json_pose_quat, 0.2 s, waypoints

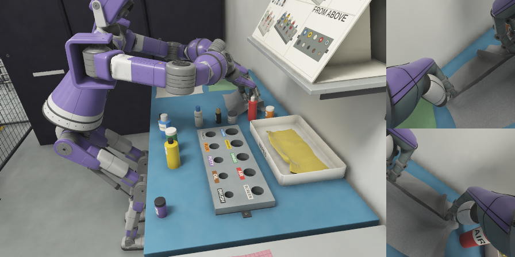R 628 -101 50, 1 0 -100, 100 2 1, 0, tips 9 62 118, 22 55 124, 4 75 124, -13 65 122. L 645 59 46, 1 0 -100, -99 11 -1, 0, tips 7 -46 121, 19 -48 125, 4 -61 123, -12 -51 122. Base. Camera 326 -1164 597, 5 85 -52, 99 -11 -8
{"right": {"position": [0.628, -0.101, 0.050], "rotation": [0.005, 0.699, 0.715, 0.003], "gripper": 0.000, "thumb": [0.009, 0.062, 0.118], "index": [0.022, 0.055, 0.124], "middle": [0.004, 0.075, 0.124], "ring": [-0.013, 0.065, 0.122]}, "left": {"position": [0.645, 0.059, 0.046], "rotation": [0.004, -0.668, 0.744, -0.001], "gripper": 0.000, "thumb": [0.007, -0.046, 0.121], "index": [0.019, -0.048, 0.125], "middle": [0.004, -0.061, 0.123], "ring": [-0.012, -0.051, 0.122]}, "base": [0.000, 0.000, 0.000]}

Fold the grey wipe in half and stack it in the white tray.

{"right": {"position": [0.629, -0.102, 0.059], "rotation": [0.006, 0.700, 0.715, 0.003], "thumb": [0.018, 0.075, 0.112], "index": [0.021, 0.045, 0.120], "middle": [0.004, 0.072, 0.124]}, "left": {"position": [0.644, 0.059, 0.055], "thumb": [0.017, -0.059, 0.115], "index": [0.019, -0.034, 0.119], "ring": [-0.012, -0.050, 0.122]}}
